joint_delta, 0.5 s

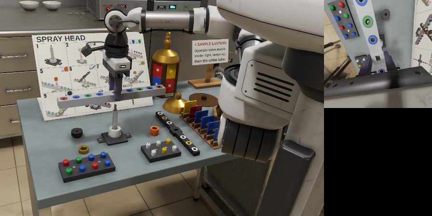R joints 65 109 -90 106 -72 85 -28, 712 -85 170, 0 1 -100, 93 -37 0, 34. Torso joints 635. Base. Camera 45 507 590, 56 -69 -46, -75 -66 9

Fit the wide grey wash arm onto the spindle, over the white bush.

R502494488503491494499466 B500500500
